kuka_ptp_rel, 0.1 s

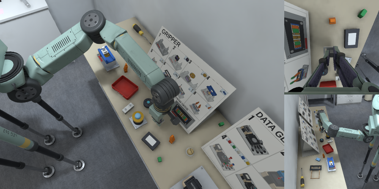R joints -24 109 95 92 71 84 -4, 728 -210 81, 1 0 -100, -89 -46 0, 9. Torso joints 618. Base. Camera 592 -456 784, 12 48 -87, 97 -23 0

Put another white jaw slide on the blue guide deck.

PTP_REL {A1 -4.76, A2 -0.18, A3 -1.85, A4 3.94, A5 0.11, A6 0.22, A7 -4.56}
GRIP(0.3)
SET_torso({t1 2.5})
